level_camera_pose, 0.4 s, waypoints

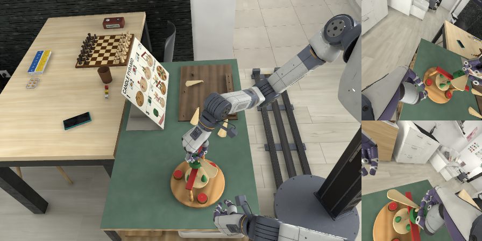R -16 871 545, 1 100 -4, -85 -1 -53, 0, tips 18 36 106, 20 54 107, 6 44 64, -10 42 57, -22 41 52. L 65 890 375, 0 57 82, 87 -41 28, 0, tips 15 -37 124, 16 -57 126, 6 -44 74, -10 -40 66, -22 -39 59. Base. Camera 1084, -7 77 64, 100 9 0
R496718386501600496415499447000t500500500i500500500m500500500r500500500l500500500 L516723344500557582587459528000t500500500i500500500m500500500r500500500l500500500 B500500500

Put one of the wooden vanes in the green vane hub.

R496718386501600496416499446000t501502499i500497498r499500500
